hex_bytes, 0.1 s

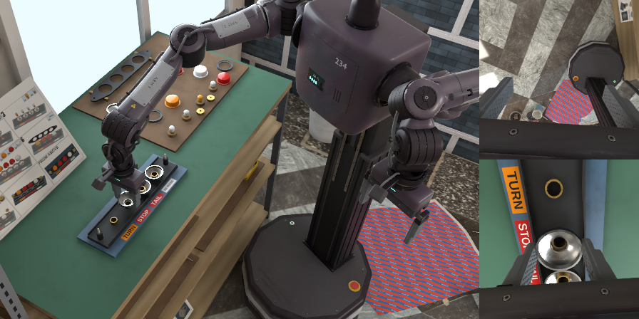R -258 1189 930, 0 100 0, -88 0 48, 54. L 338 839 629, 0 100 0, -61 0 79, 110. Base. Camera 1247, 4 74 68, 100 -5 0

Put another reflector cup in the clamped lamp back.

7FE80181F8008008008FC7FA8017FE800800800000800800800
